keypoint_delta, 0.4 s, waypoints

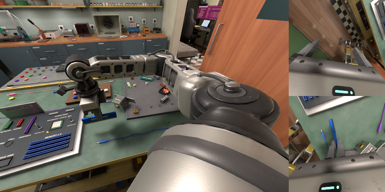R -184 340 280, 0 100 0, -28 0 96, 6. L -500 120 -204, 0 100 0, 57 0 82, 110. Base. Head -55 40. Camera 437, 0 64 77, 100 0 0

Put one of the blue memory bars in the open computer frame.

R361503451497500504499500494 L500500500
